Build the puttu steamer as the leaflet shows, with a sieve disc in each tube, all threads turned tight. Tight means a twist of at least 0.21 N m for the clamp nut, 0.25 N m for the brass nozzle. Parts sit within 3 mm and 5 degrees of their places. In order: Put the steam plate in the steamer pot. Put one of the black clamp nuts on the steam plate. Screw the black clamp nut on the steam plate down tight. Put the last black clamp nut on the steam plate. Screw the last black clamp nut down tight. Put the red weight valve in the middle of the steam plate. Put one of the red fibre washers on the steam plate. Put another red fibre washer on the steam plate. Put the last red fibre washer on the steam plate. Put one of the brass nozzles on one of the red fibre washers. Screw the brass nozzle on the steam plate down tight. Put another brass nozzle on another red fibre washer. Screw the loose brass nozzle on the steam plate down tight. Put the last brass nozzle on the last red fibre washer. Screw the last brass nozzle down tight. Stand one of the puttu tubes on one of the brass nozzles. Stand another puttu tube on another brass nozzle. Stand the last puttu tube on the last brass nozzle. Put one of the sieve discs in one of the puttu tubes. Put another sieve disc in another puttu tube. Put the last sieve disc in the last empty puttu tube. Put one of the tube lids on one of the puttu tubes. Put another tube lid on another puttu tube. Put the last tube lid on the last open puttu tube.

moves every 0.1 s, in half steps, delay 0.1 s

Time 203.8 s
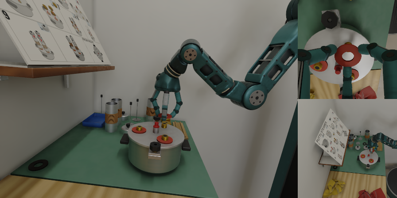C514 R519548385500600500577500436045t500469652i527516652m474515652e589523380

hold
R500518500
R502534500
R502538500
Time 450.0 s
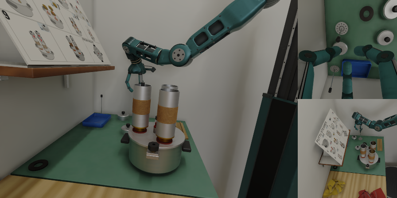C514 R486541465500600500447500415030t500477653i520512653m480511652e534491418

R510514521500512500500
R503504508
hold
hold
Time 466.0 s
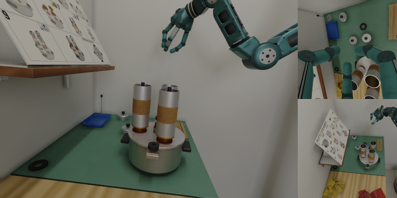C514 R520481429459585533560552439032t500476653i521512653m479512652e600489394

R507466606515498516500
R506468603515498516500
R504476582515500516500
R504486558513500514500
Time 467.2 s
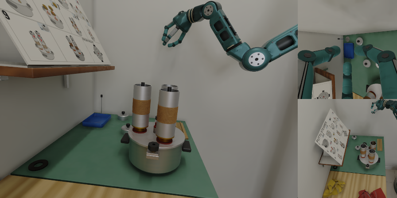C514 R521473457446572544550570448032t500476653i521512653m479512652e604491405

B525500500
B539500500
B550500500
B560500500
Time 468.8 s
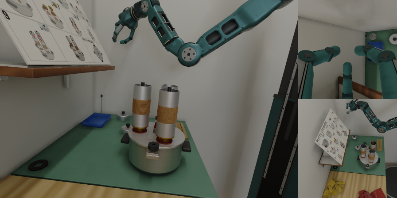C514 R459473459446572544550570448032t500476653i521512653m479512652e542491408

hold
hold
hold
hold
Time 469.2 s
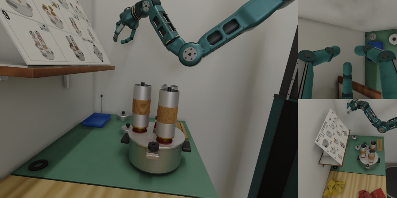C514 R458473459446572544550569448032t500476653i521512653m479512652e542491408

hold
hold
hold
R498506500
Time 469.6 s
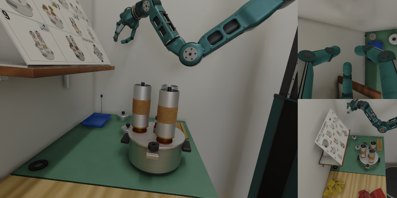C514 R459473459446572544550570448032t500476653i521512653m479512652e542491408

R500512500e500512500
R500520500e500522500
R502530500e498532500
R500538500e500540500
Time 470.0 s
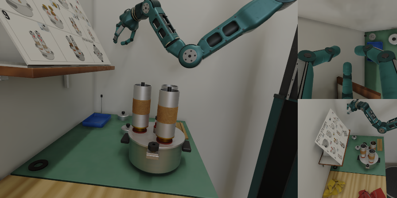C514 R459476459446572544550570448032t500476653i521512653m479512652e542495408

R500550500e502548500
R498556500e504550497
R500552500e504548499
R500544500e500544500
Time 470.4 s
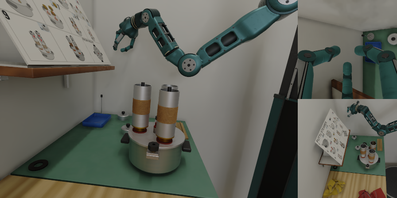C514 R458487459446572544550570448032t500476653i521512653m479512652e543505408

R500544500e500544500
R500544500e500544500
R500544500e500544500
R500544500e500544500
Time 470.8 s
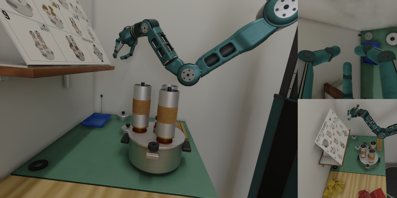C514 R459496459446572544550570448032t500476653i521512653m479512652e543514408

R500544500e500544500
R500544500e500544500
R500542498e500544500
R500544498e500544500
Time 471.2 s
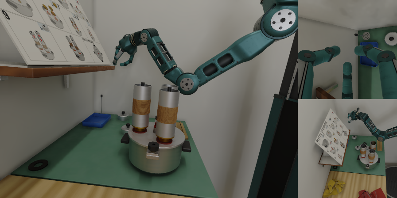C514 R459505459446572544550570448032t500476653i521512653m479512652e543523408

R500542500e500544500
R500544500e500544500
R500544500e500544500
R502544500e500544500
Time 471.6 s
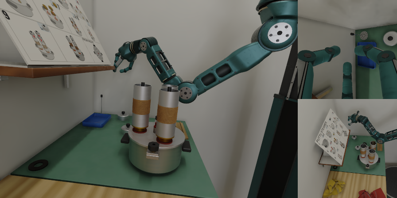C514 R458514459446572544550570448032t500476653i521512653m479512652e543532408

R500542500e500544500
R500544500e500544500
R500544500e500544500
R500542500e500544500
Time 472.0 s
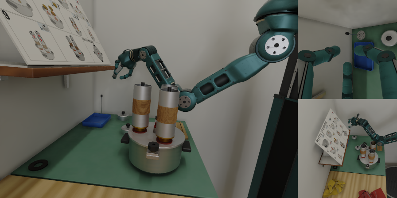C514 R459523459446572544550570448032t500476653i521512653m479512652e543541408

R500542500e500544500
R500544500e500544500
R500540500e498542500
R500532500e494538503
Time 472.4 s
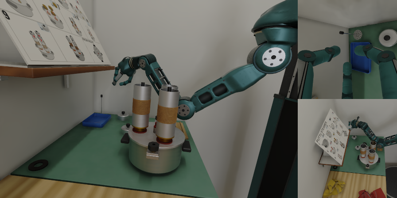C514 R459532459446572544550570448032t500476653i521512653m479512652e543550408

R500520500e494526501
R500510500
hold
hold
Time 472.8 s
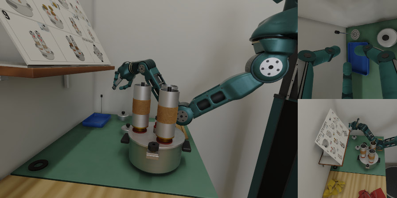C514 R458535459446572544550570448032t500476653i521512653m479512652e542553408

hold
hold
R484504511500500502500
R463510523503502504500
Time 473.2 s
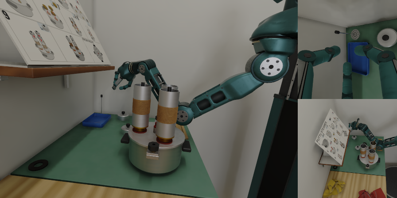C514 R457536460446571544550570449032t500476653i521512653m479512652e542553409

R440518539507502505500
R423524548509504506500
R414526556514506508500
R418524553516506507500
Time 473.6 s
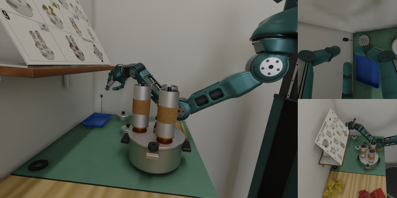C514 R443540470445567550546574451032t500476653i521512653m479512652e537546411

R434518542515506505500
R452512529513504504500
R474506515509502503500
hold
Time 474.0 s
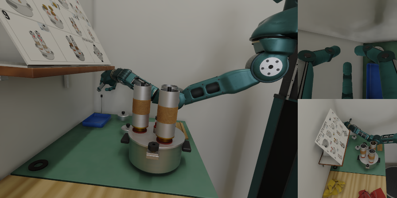C514 R433543477445561557543579456032t500476653i521512653m479512652e532536413

hold
hold
R502500500510502512500
R502502500520502521500
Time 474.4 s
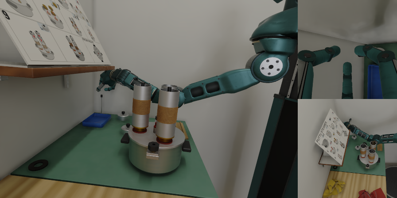C514 R433542477445560558542580457032t500476653i521512653m479512652e532537413

R502504498517500515500
hold
R500498500502500502500
hold
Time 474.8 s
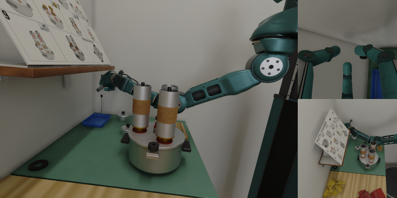C514 R433542477440549563534587465032t500476653i521512653m479512652e534541411

hold
R506498499487504504500t500497500i502501500m498501500
R510494498471506509500t500496500i503502500m497502500
R514492498465508510500
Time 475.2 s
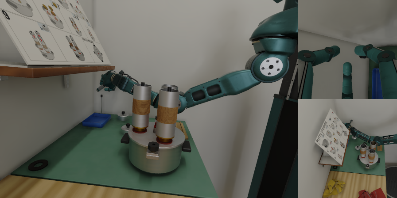C514 R433542476440552560530585456036t500474653i522513653m478513652e534541411

R517492495465510508500
R519494493467514508500
R521492492467514508500
R519488493467514508500
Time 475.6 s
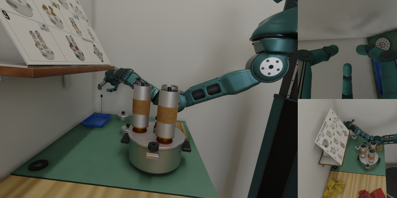C514 R437541475440562551520573435039t500472653i524514653m476514653e534540412

R517478495467516508500
R513466494467518508500
R509458494469518508500
R504452497469518508500
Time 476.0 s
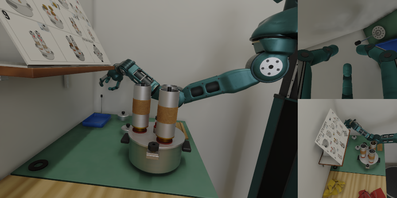C514 R440535473442569543508557418039t500472653i524514653m476514653e531534413

R502450500469518508500
R500454500471518507500
R500462500471520507500
R502474502471520507500
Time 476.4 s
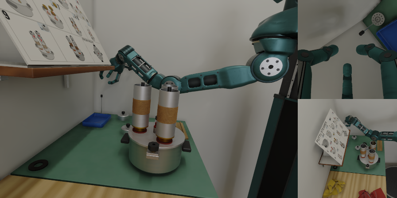C514 R440526473443574535493538408039t500472653i524514653m476514653e526521415

R502482502475518506500
R502492502484512503500
hold
hold
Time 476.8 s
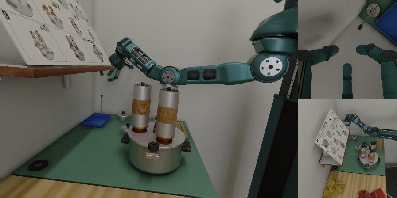C514 R441524473444577530484526405039t500472653i524514653m476514653e525514417

hold
R496508499510492498500t500501499i498499499m501499499
R494520499522484496500t500505499i493496498m506496498
R496534499529480493500t500502500i498499500m502499500
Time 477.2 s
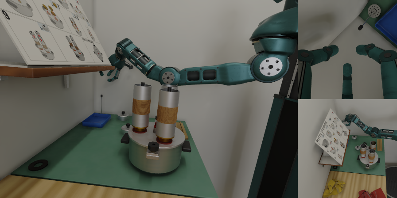C514 R440525473443576532488530405038t500472652i523514652m476514652e525515417

R496542499531480492500t500502499i497498499m503498499
R496544499531480492500t500507498i491495497m508495497
R496544501531480492500t500501500i499499500m501500500
R492540503531482492500t500504499i494497498m505497498
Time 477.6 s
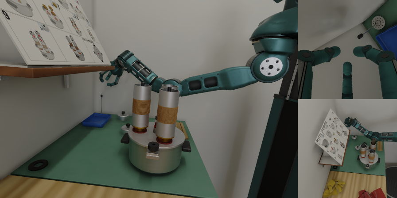C514 R439534473442571541505553415022t500479651i516509650m483510650e529531414

R491536504531484492500t500497502i505503502m496503503
R487528504531484492500
R485522505531484492500
R485516507533486492500
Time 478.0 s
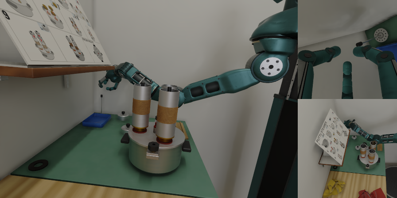C514 R437540475441564549517569430030t500476652i520511652m480512653e532537412

R485512507533486490500
R487510504533486490500
R489508504533488490500
R491506504535490492500
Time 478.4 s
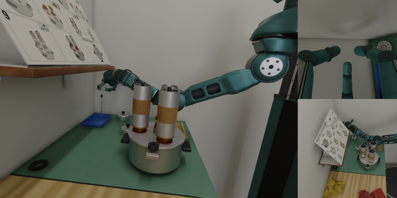C514 R434542476440556558529582450031t500476653i520512652m479512653e533540412

R492504501533492492500
R496504501521494494500
R498502500
hold
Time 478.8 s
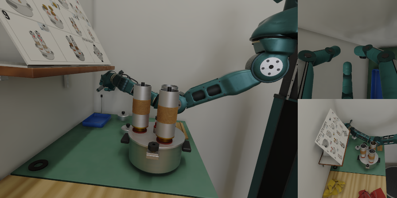C514 R433542476440549563534587465031t500476653i520512652m479512653e534542411

hold
R502498500485504505500t500498500i502501500m498501500
R504496497471508509500t500496500i504502500m496502500
R506498497466510512500t500496500
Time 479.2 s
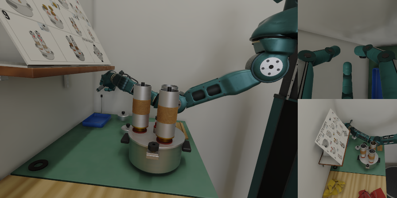C514 R433542476440553560530585456034t500474653i522513652m478513653e534540411

R509502496465512510500
R511502496465512510500
R513498496467512510500
R515492495467514508500
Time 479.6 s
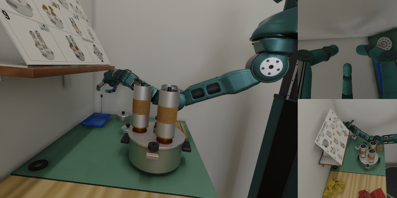C514 R435543475440562551520573435040t500472653i524514652m476514653e533538412

R515480495467514508500
R515466493469516508500
R515454493469516508500
R513444494469518508500
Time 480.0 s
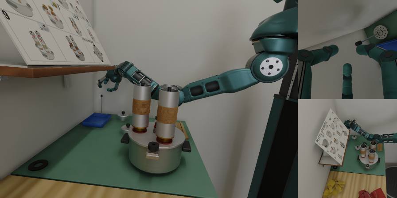C514 R438537474441569542508557418040t500472653i524514652m476514653e530533413

R511442496469518508500
R509446496469518508500
R508456499471520507500
R504468501472520505500
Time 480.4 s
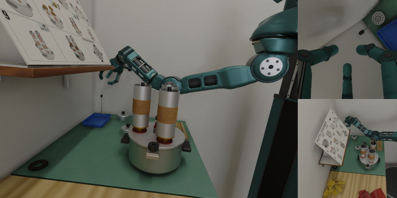C514 R440526473442574535493538408040t500472653i524514652m476514653e527522415

R502480502474518503500
R502490502484512501500
R502498502494506501500
hold
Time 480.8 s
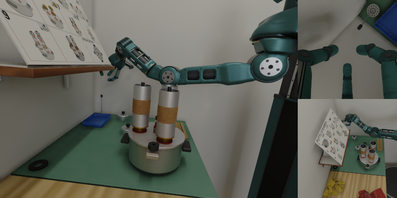C514 R441524473444577531484526405040t500472653i524514652m476514653e525514417

hold
R498502500510492498500t500503500i498499500m503498500
R496508501521484494500t500503499i498499499m504498498
R496526501529480493500t500507498i492496498m509495497
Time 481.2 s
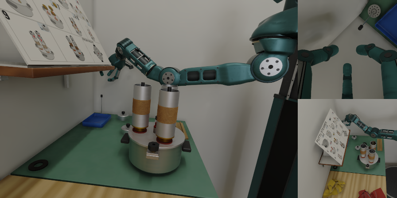C514 R441524473443575533489533406036t500474652i523513652m478513653e526518416

R496542501529482493500t500501500i500500501m501499500
R496554501529482493500t500504499i495497499m505497499
R494552501531482492500t500499501i501501501m497502501
R492548501533482490500m498501501
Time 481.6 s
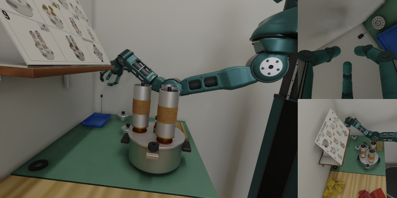C514 R440534474442571541504552415027t500477652i519511652m482510651e529530414

R491540504533482490500t500498501
R487530504531482492500
R487524504531484492500
R485516505531484492500
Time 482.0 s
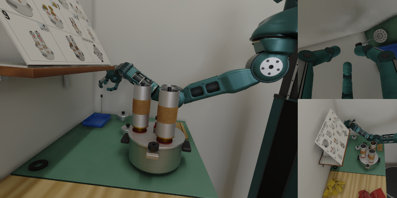C514 R437540475442564549517569430031t500476652i521512652m479512653e532537412

R485510505533484490500
R485506505533486490500
R487504504533488492500
R488504502535490492500
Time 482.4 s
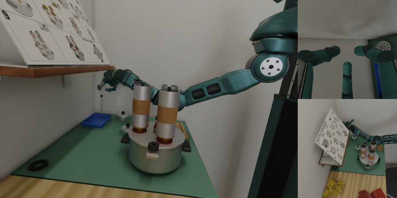C514 R434542476440556558529582450032t500476652i521512652m479512653e533540412

R492506501533492492500
R494506501521494494500
hold
hold
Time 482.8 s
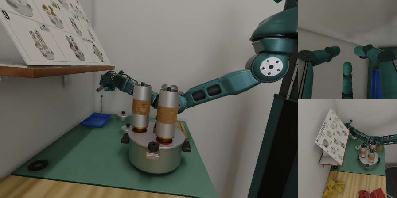C514 R433542477440549563534587465032t500476652i521512652m479512653e534541411

hold
R502498500485504507500t500497500i503502500m497502500
R504498497472508511500t500496500i504502500m496502500
R508500497465510510500
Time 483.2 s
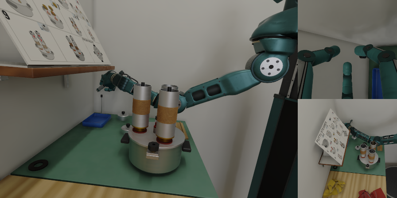C514 R433542476440552560529585456036t500473652i523513652m477513653e534540411

R513506494465510510500
R517506495465512510500
R519504495467512510500
R519492495467514510500
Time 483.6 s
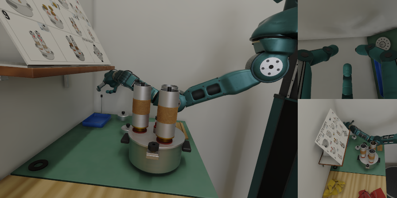C514 R436543475440561551519573435040t500472652i524514652m476514653e534540412

R517482493467514508500
R515464493467516508500
R513452494469516508500
R511440494469516508500
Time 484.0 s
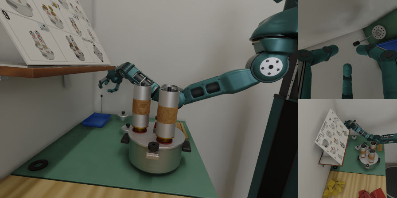C514 R439537474441568542507557418040t500472652i524514652m475514653e531535413

R508438497469518508500
R504442499468520506500
R504452499470520505500
R502466502472520505500
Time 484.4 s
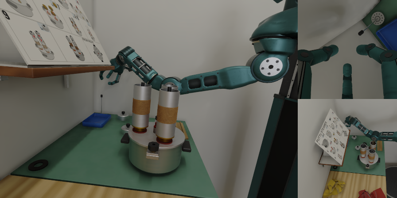C514 R441526473442574534493538408040t500472652i524514652m475514653e527522415

R500482502474518505500
R500492502484512501500
hold
hold
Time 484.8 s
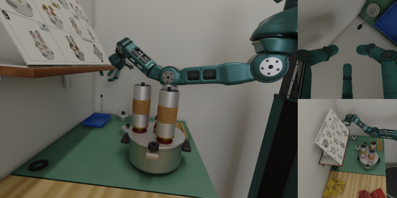C514 R441524473444577530484526405040t500472652i524514652m475514653e525514417

hold
hold
R496508501510492498500t500503500i498499500m503498500
R492518499520482497500t500502499m503498499
R491534497527478493500t500506498i492496497m508495497
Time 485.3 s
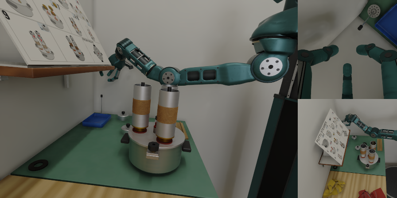C514 R440525473443576532490532406037t500474652i523514652m477513652e526518416

R493544497529478493500t500502500i498499500m502499500
R494550499531480492500t500504499i496497498m505497498
R492550501531482492500t500499502i501501502m498501502
R490546502531482492500t500502499i497498499m503498499
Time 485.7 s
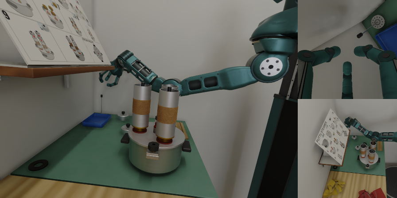C514 R439535473442571540506552415028t500477651i519511651m482511651e529530414

R488538502531482492500t500506498i492496497m508496497
R489528504531482492500t500499501i501501501m498501501
R487522506531484492500
R487514508533486492500t500495502
